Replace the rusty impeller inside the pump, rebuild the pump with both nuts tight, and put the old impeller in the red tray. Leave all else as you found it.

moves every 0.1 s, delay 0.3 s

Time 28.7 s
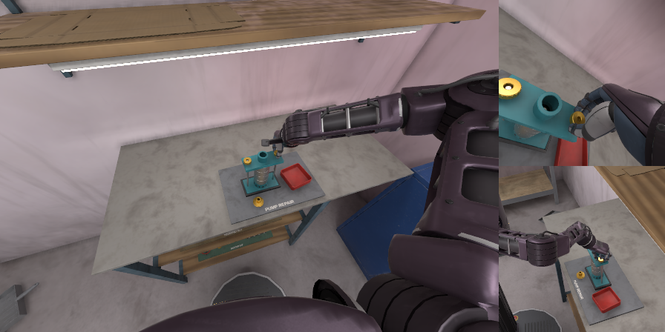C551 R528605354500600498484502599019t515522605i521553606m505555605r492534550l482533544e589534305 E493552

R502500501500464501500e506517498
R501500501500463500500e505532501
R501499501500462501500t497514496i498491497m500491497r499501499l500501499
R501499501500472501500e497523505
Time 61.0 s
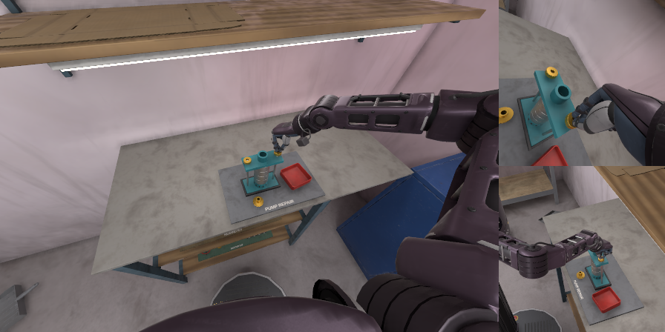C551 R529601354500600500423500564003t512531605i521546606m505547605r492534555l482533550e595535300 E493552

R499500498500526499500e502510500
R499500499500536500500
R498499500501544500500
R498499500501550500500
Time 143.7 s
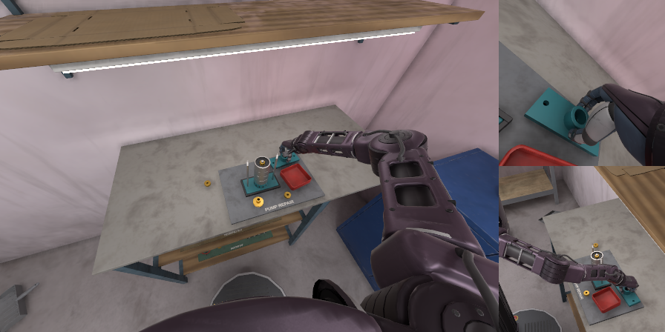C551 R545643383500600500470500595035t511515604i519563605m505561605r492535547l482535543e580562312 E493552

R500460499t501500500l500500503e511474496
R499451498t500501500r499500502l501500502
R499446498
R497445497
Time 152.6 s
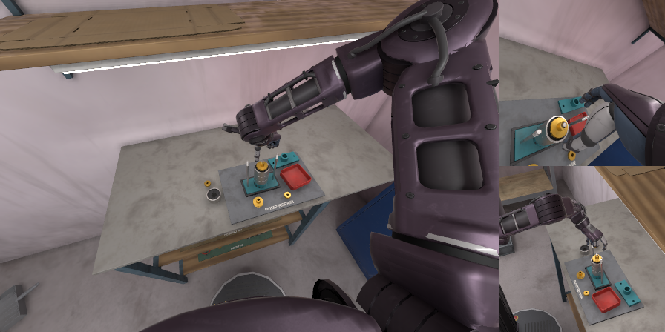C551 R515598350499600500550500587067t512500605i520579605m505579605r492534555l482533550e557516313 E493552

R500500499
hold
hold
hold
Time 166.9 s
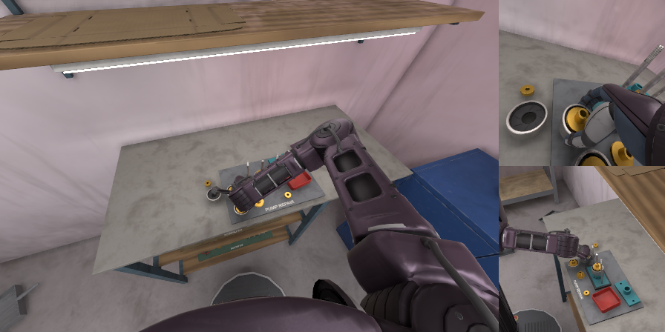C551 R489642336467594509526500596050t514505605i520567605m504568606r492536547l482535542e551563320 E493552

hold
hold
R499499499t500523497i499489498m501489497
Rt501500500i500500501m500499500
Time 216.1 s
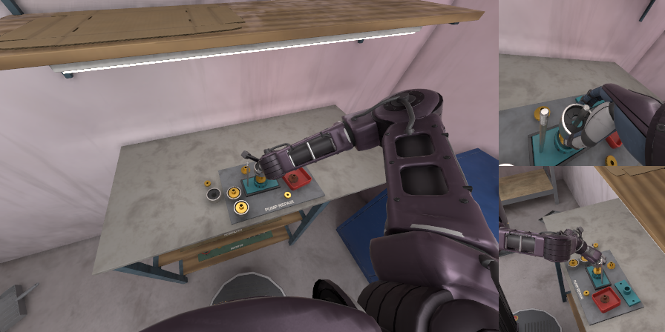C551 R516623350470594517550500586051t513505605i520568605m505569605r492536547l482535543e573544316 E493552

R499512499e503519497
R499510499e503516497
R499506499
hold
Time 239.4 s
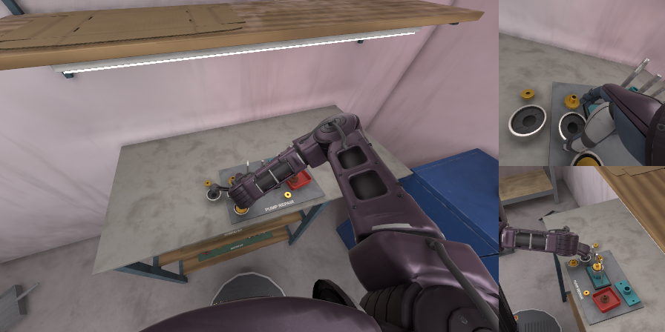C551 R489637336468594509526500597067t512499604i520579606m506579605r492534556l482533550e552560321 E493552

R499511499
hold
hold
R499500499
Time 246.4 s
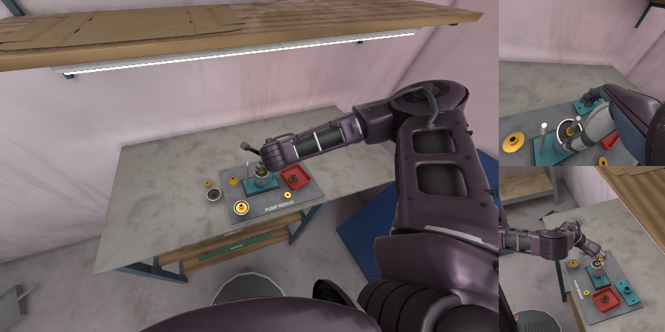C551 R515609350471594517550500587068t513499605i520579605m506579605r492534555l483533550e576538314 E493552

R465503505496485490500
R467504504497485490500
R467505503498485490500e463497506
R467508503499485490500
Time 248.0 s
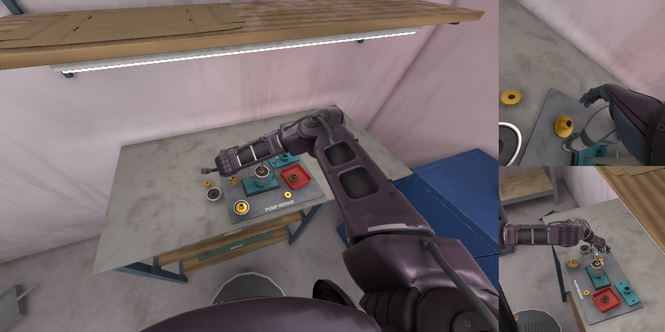C551 R486637354501600499503501600068t513499605i520579605m506579605r492534556l483533550e542557322 E493552

hold
R499500499t500511500i500487500m499488500
R499501499e504506499
R499502498t499510500i500488500m500488500e503509499
R500502499t499509500i500490500m500489500e503508499
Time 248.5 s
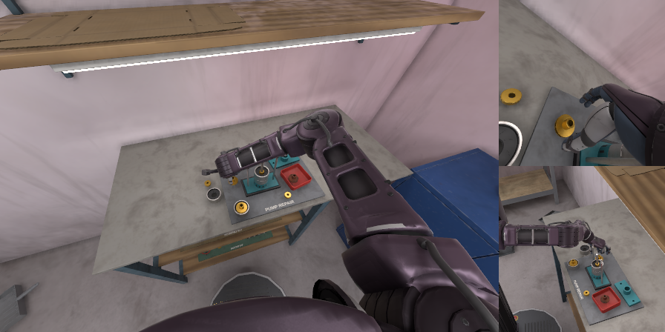C551 R486638354501600500504500600068t513499605i520579605m506579605r492534556l483533550e542558322 E493552

R500502499t500510500i500495500m500495500e503507499
R499502499i500495500m500495500e502506499
R499503499t500502499e498502500
R499504498t501508498i500493499m500493499r500500498l500500499
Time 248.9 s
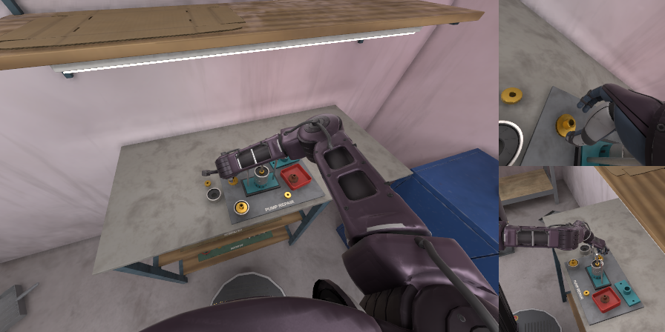C551 R486639354501600500504500600040t512512605i520564605m505564605r492534556l483533550e543560321 E493552

R499507498t500504499i500498499m500498499r499500500l499500500
R499510499t501511498i499496499m500496499r500500498l500500499
R499512499t499497501i500503501m500502501r500500501l500500501
R499511499
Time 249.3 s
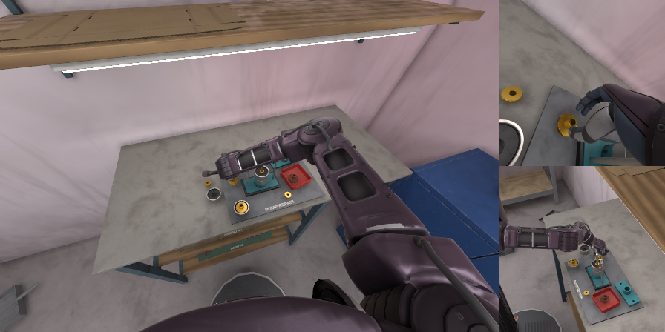C551 R486640354501600500504500600026t513520604i520558605m505559605r492534555l483533550e543562321 E493552

R499507499
hold
Rt500499500
hold
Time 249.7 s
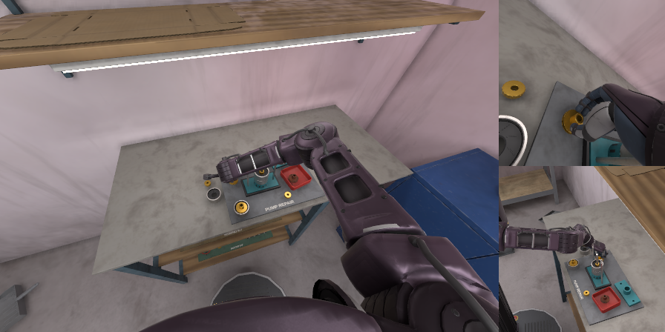C551 R486644354501600500504500600023t513522604i520558605m505558605r492534555l482533550e542565320 E493552

Rt500506500i500494500m500495500
Rt500505500
Rt500505500i500494500m500494500
Rt500504500i500494500m500494500
Rt500504500i500494500m500494500
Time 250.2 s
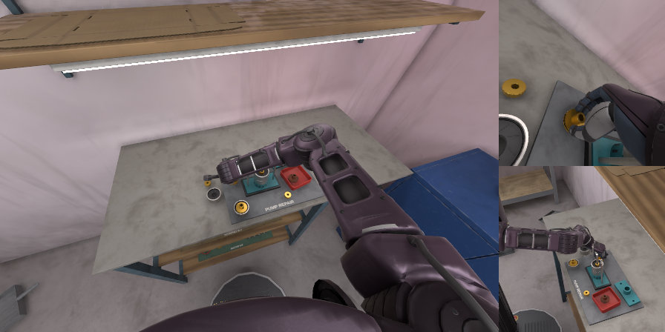C551 R486645354501600500504500600021t512522605i520556606m505556606r492534556l482533550e542566320 E493552

Rt500499500i500493500m500499500
Rt500502499i500498499m500498499
Rt501508498i499497498m500496498r500500499l500500499
Rt501512497m500495498r500500497l501500498
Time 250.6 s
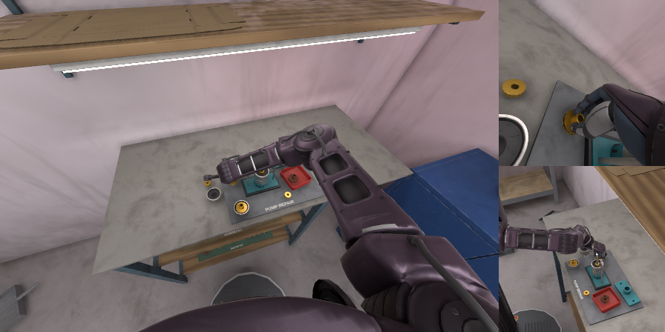C551 R486645354501600500504500600013t512525605i520550606m505551606r492534556l482533550e542566320 E493552

Rt501510498m500496498
R499498499i499496499m500495498l501500498
R499493499i499495499r500500498l500500498
R499485499t501509497r500500498l500500498
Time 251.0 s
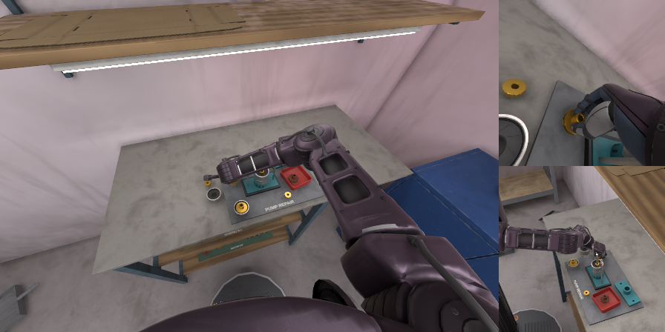C551 R486645354501600500504500600011t513526604i520549605m505550606r492534554l482533549e542566320 E493552

R500472499t501510497i499495498r500500498l500500498
R500460499r500500498e506472504
R500451499t501511497i499495498m499494498r500500498l500501498e508467503
R498447499t501512496i499494498m499493497r500500498
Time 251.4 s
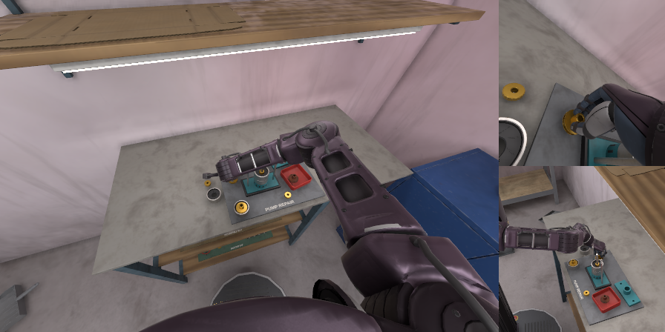C551 R486641353501600500504500600011t513526605i520549606m506550606r492534551l482533546e543564321 E493552

R499445499t501513496r500501498l500501498
R499446498m500494497e504455498
R502445498l500501499
R506448498500498500500
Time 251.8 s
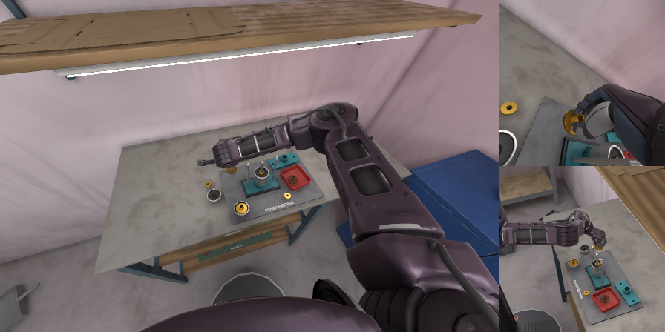C551 R486623354500600500504500600010t513527604i520549605m505550606r492534549l482534544e547554322 E493552

R523464496500492500500r499501499
R541483494500486500500
R553496494500483500500e563494482
R553502493500483500500
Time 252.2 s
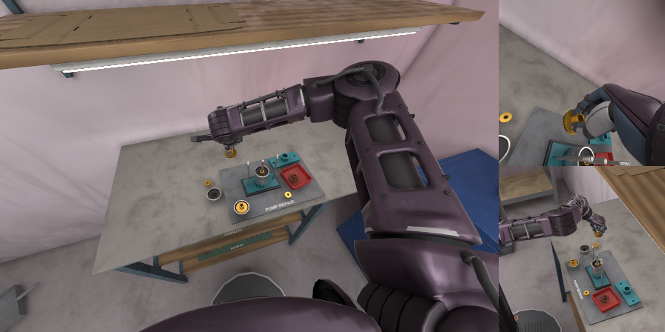C551 R488599353500600500501500600010t513527604i520549605m505550605r492535548l482535543e551535320 E493552

R544508493500485500500
R533512494500488499500
R518513497499493499500
R505512499
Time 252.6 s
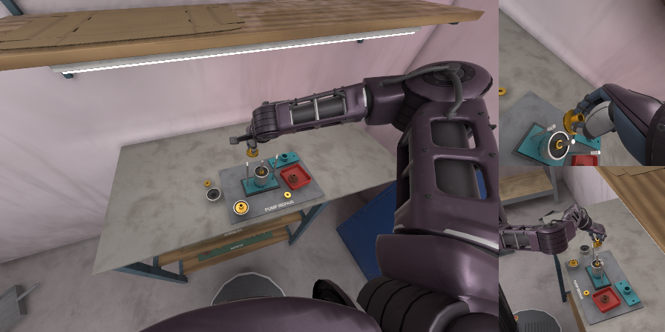C551 R508598351500600500478500597010t513527604i520549605m505550605r491535547l482535543e574533314 E493552

R499508500
hold
hold
hold
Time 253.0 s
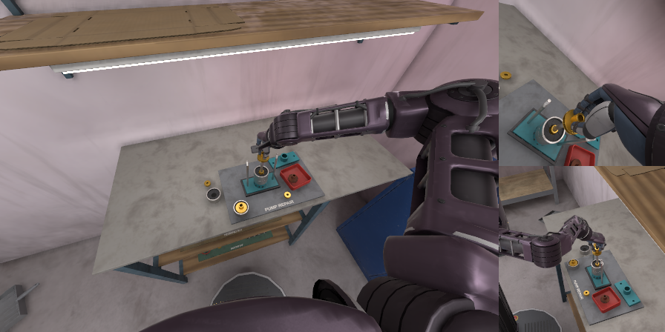C551 R515604350500600499469501595010t512527604i520549605m505550605r491535547l482535543e584537309 E493552

hold
hold
R498502498
R497505496
R498506496
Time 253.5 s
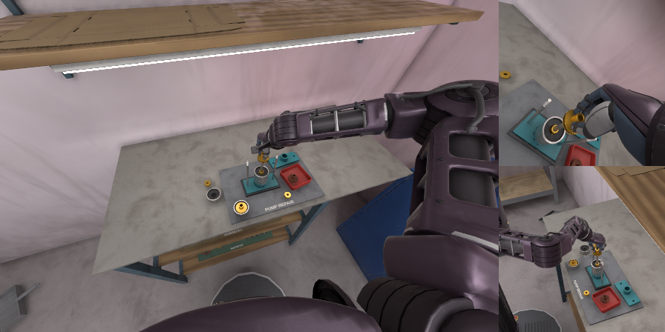C551 R516604350500600500469501595010t512527604i520549605m505550605r491535547l482535543e584537309 E493552

R499506498
R499507499
R499507499
R499508499
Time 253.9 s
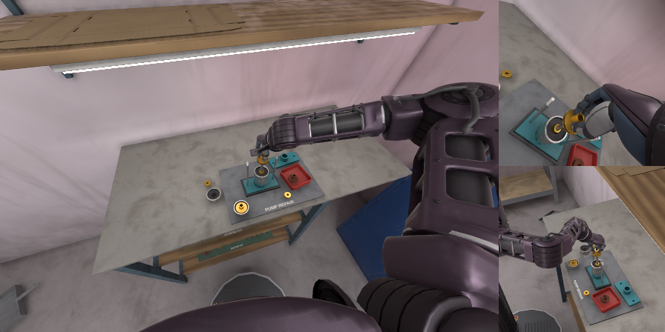C551 R515606350501600499469501595010t512527604i520549605m505550605r491535547l482535543e584538310 E493552

R499508499
R500507499
hold
hold
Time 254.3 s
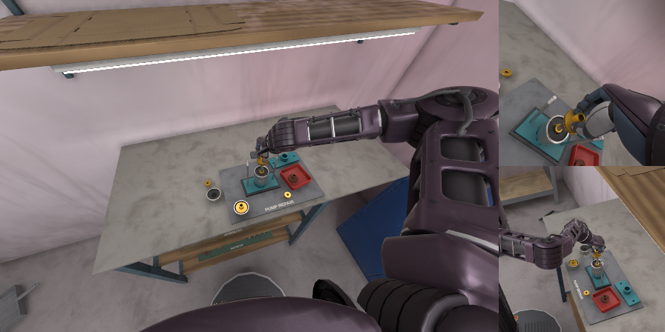C551 R515608350500600500470500595010t512527604i520549605m505550605r491535547l482535543e584540310 E493552

R500512499
R500518499e499508502
R500526498e498511503
R500532498
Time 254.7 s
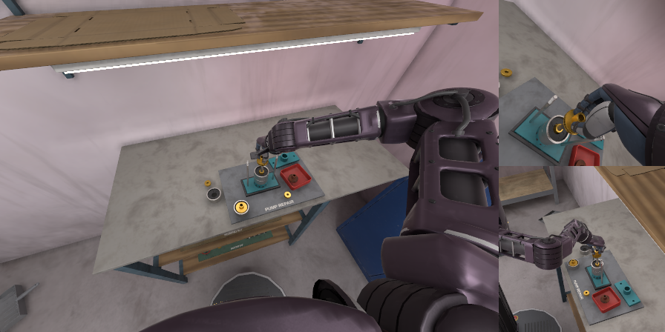C551 R515608350500600500469500595010t512527604i520549605m505550605r491535547l482535543e584540311 E493552

R500533499
R500530499
R500525498
R500521498
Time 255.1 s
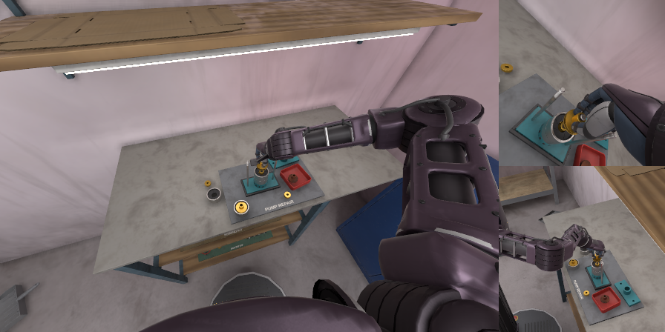C551 R515616351500600501469499595010t512527604i520549605m505550605r491535547l482535543e582544312 E493552

R500516498
hold
hold
Rt501506498i499497499m500497499
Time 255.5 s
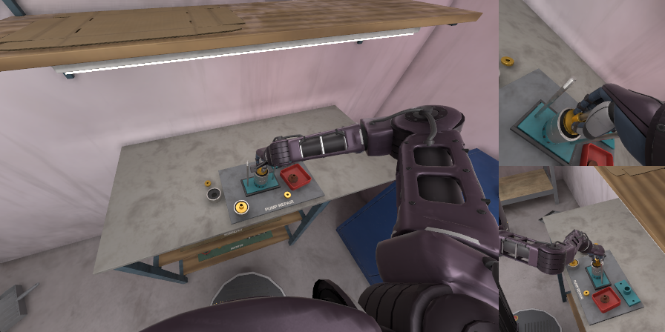C551 R515622351500600501469499595010t512527604i520548605m505550605r491535547l482535543e582549313 E493552

Rt500499500i500499500m500499500
Rt500498500i500502500m500502500
Rt500496500i500505500m500505500
R500510498t500492500i501511500m500509500r500500501l500500501
R500509499t501490501i500513500m500509501r501498503l500499503
R500503499t502489502i500513501m500509502r500499505
R500495499t502488502i500512501m501508502r500499503l501499504
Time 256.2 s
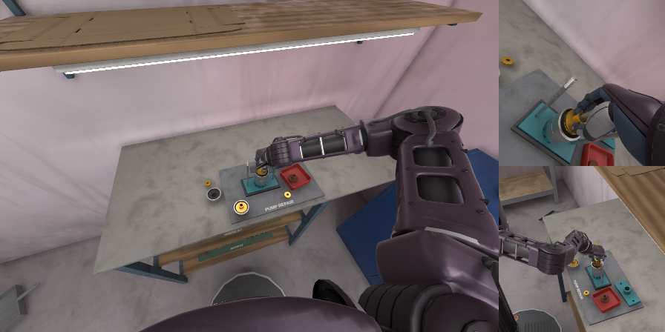C551 R515622350500600501470499595012t511526603i520550604m505552604r491535547l482535543e582549313 E493552

R500479500i500508501m501507502r500500502l500500503e502483498
R499463500t500501500i500500501m500502501r500500502
R497453496t499504500i500495501m500497500l500500501
R493452491t499505500r500500502l500500501
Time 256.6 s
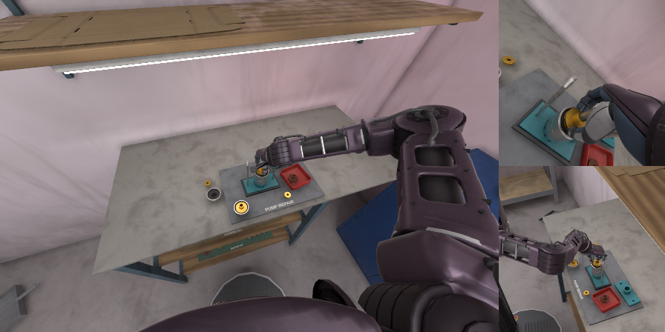C551 R515621350500600500470501595035t513516605i520564605m505562605r492534552l482534547e582549312 E493552

R484471477r500500502
R475493464e486492507
R470507457m500499500l501499501e476501513
R469512456e469505516
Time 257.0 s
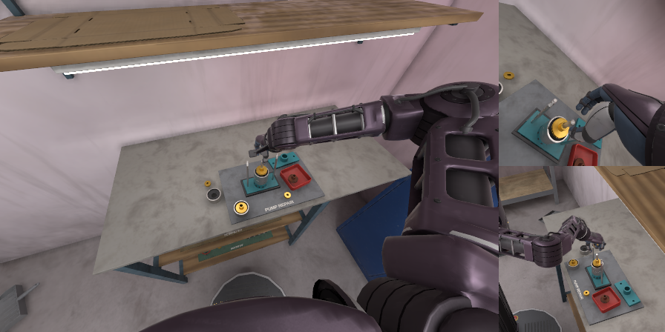C551 R514603348500600500470500595029t512519605i520560606m506560605r492534554l482534549e583538310 E493552

R469515456e459500517
R473520460e453496516
R482533473e461510513
R491545486e476529510
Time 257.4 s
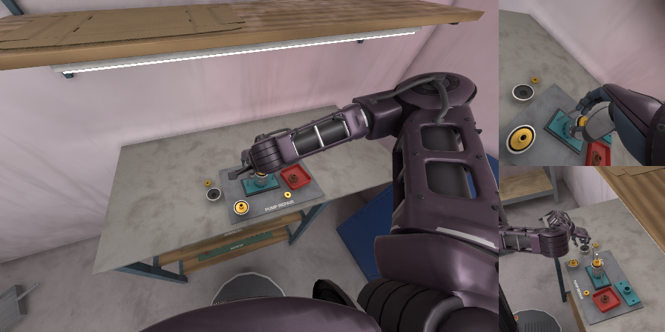C551 R502605330501600500470500595027t512520605i520560606m506559605r492534555l482533550e574537314 E493552

R497549495e487540506
R500543499e493535504
R500531499
R499519499
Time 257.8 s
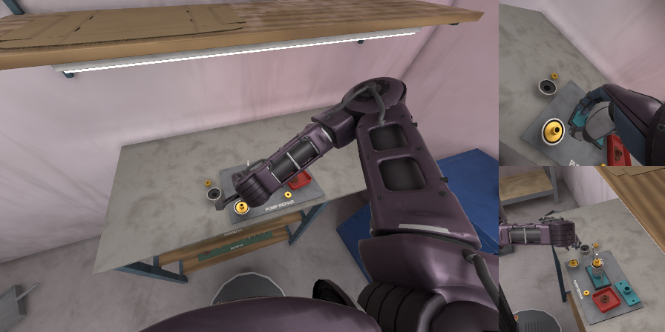C551 R496620321501600500470501595027t512520605i520560606m506559605r492534555l482533550e559542320 E493552

R499508499
R499503499
hold
R499500499
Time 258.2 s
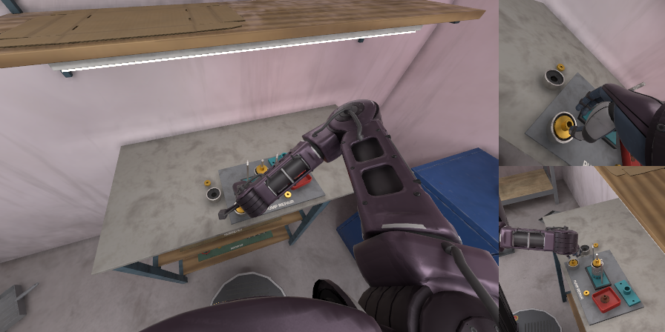C551 R496631320501600499470501595027t512520605i520560606m506559605r492534555l482533550e557552321 E493552

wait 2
R499504499
R499508498
R499513498
R499515498
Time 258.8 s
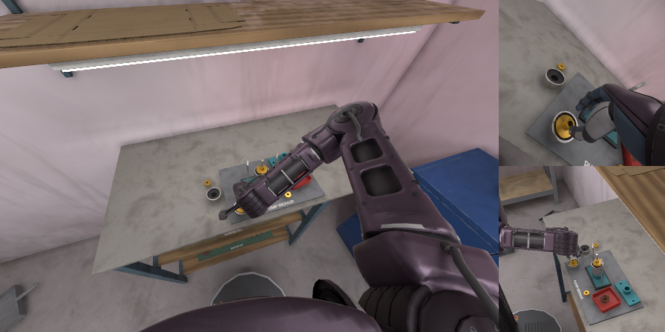C551 R496632320501600500470501595027t512520605i520560606m506559605r492534555l482533550e557553321 E493552

R499514499
R500511499e497507499
R500506499
hold
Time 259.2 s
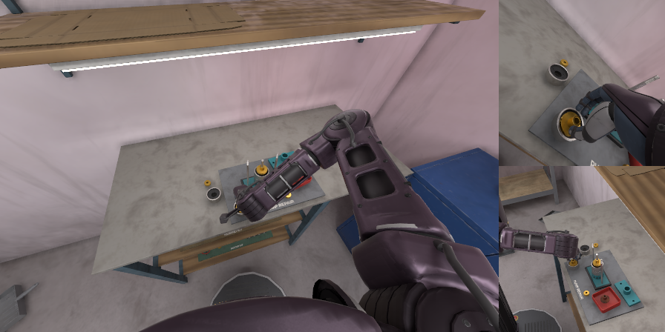C551 R496637320501600499469501595027t512520605i520560606m506559605r492534555l482533550e556557321 E493552

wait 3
Rt500505500i500493500m500495500
hold
Rt500505500i500493500m500494500
Rt500504500i500493499m500494500
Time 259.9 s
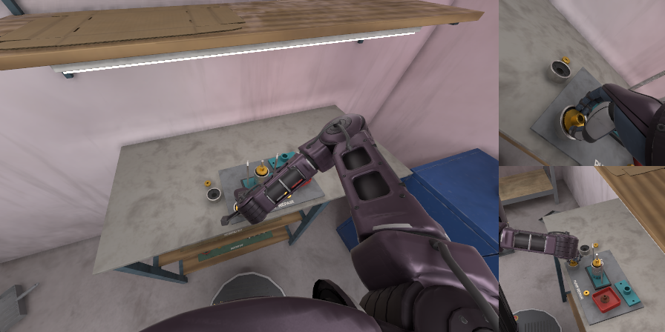C551 R496640320501600499470501595027t512520605i520560606m506559605r492534555l482533550e556560321 E493552

Rt500504500i500493500m500494500
Ri500493500m500494500
Rt501504499i499498499m500498499
Rt501509497i499497498m499497498r500500499l500500499
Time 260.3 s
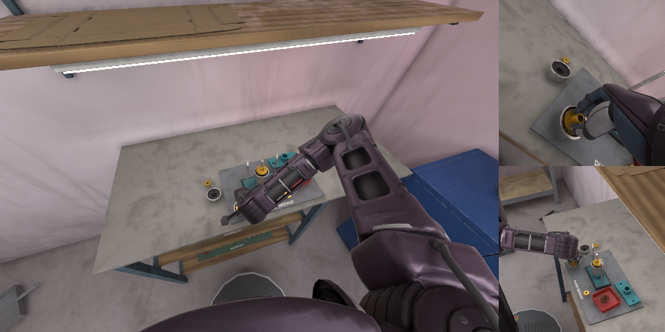C551 R496640320501600500470501595014t512525605i520551606m506552606r492534555l482533550e556560321 E493552

Rt502514495i499496497m499496497r500500497l500500498
Rt501513496
R499499499t501513496i499493497m500494497l501500498
R498494499t501512497r500500498l501501498
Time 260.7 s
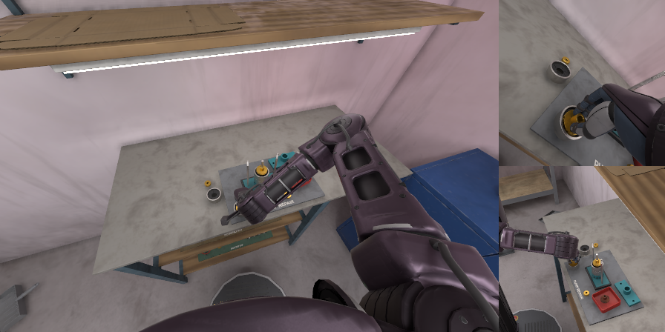C551 R496640320501600499470501595012t513525605i520549606m505550606r492534555l482533550e556560321 E493552

R498487501r500500498
R495482509i498493498r500500498l500500498
R490482520
R484491534r500500498l500500498e490486502
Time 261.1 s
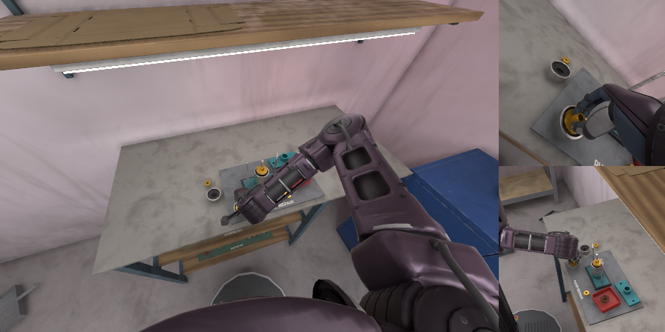C551 R496640320501600500470501595010t513527604i521549605m505550605r492534552l483533547e556559321 E493552

R480503542e485495502
R483519534e487512501
R490530520r500501499l500501499e495530498
R497528507
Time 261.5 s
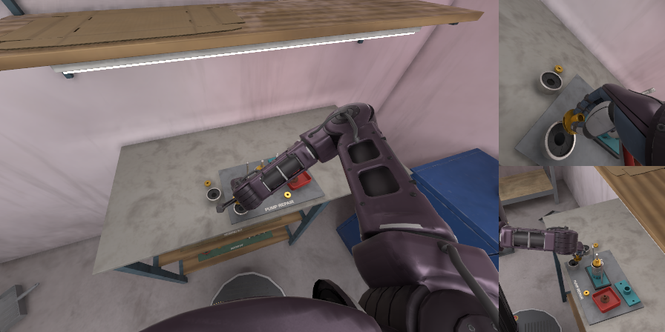C551 R492634328501600499470501595010t513527605i520549605m505550605r492534550l482533545e554553321 E493552

R500518501
R500509498
Rr500501499l500501499
hold
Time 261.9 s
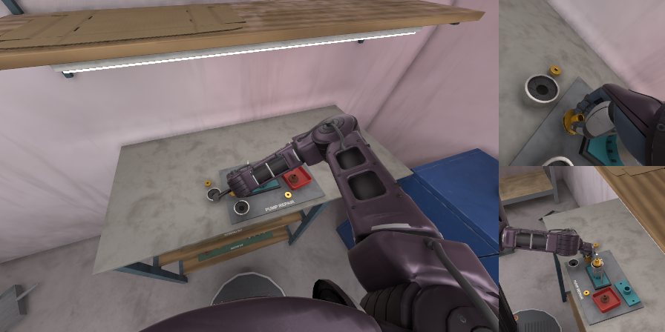C551 R488643338501600499470501595010t513527605i520549605m505550605r492534548l482534544e551561321 E493552

R499500499
Rt500509497i499495498m500496498
Rt500503499i500498499m500498499
Rt500499500i500501500m500501500
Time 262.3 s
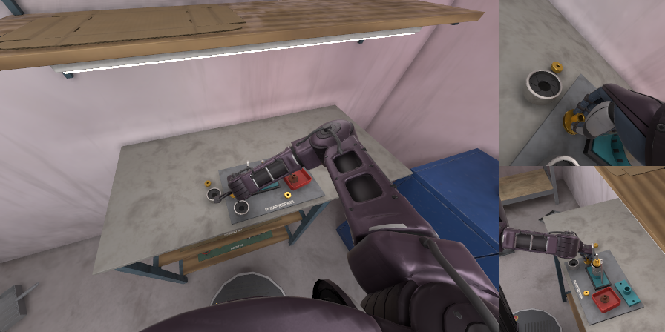C551 R488646338501600499469501595010t513527605i520549605m505550605r492535547l482535543e551563321 E493552

Rt500497500i500503500m500503500
Rt500495500i500505500m500505500
Rt501484500i500518500m500517500r500499504l500500502
Rt501475500i500528500m500526500r500499503l500499503
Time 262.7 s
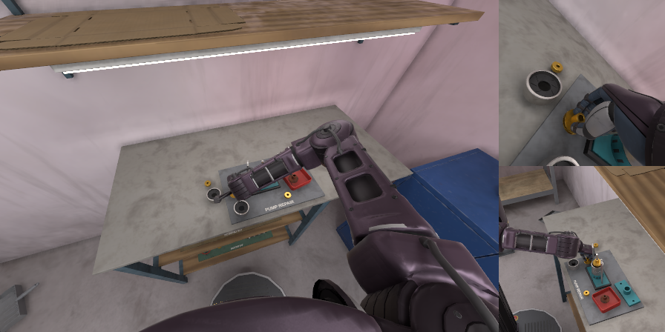C551 R488646338501600500470501595013t512525605i521550605m505551605r492535547l482536543e551563321 E493552

Rt500480500i499523500r500499506l501498505
Ri499512499l500499503
Rr500500504
Rl500499502
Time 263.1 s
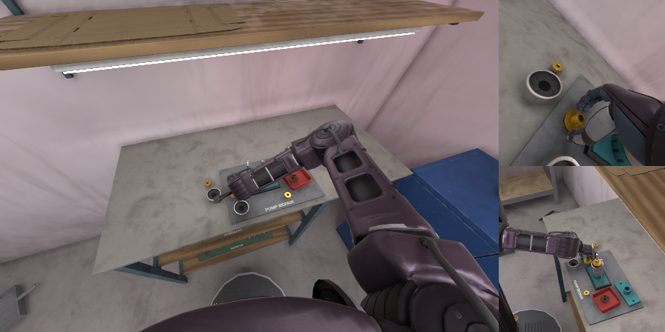C551 R488646338501600499470501595054t513506605i521573606m505572606r492534550l482535545e551563320 E493552

Rl501499503
hold
hold
hold
hold
